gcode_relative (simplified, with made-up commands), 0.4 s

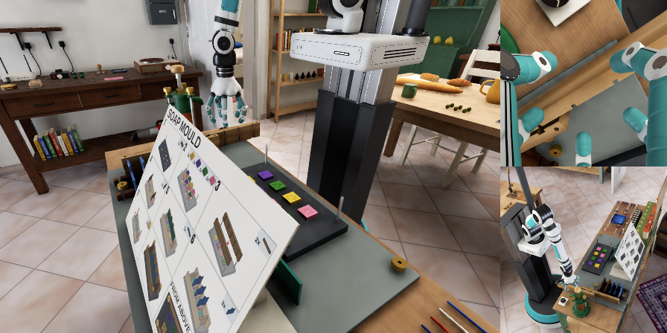R 405 -139 111, 0 0 -100, -4 100 0, 86, tips 0 -51 147, 48 -16 147, 30 41 147, -30 41 146, -48 -16 147. Base. Camera 782 674 441, -43 -74 -52, -86 50 0

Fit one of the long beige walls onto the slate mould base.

G91 G1 X0.2 Y-0.3 Z-30.6 A0.0 B0.0 C0.0 S64.7
M100 (thumb) 0.0 11.7 0.0
M100 (index) -11.1 3.9 0.2
M100 (middle) -7.8 -10.0 0.0
M100 (ring) 6.7 -9.2 0.1
M100 (little) 11.3 3.7 0.0
